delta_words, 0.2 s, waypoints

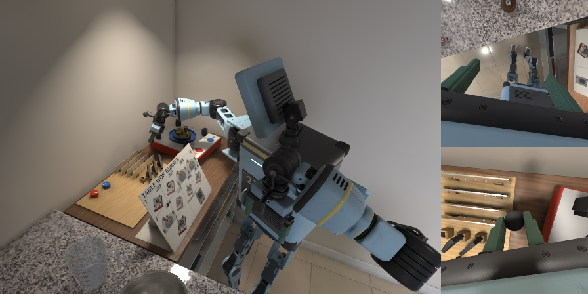R -332 802 1266, -35 94 1, 4 1 100, 31. L 177 538 463, 0 100 0, -65 0 76, 110. Base. Camera 1825, 5 54 84, 99 -10 0

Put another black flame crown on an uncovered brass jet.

R right 64 up 17 away 107 cw 15 close 10 L up 1 tipaway 0 B500500500
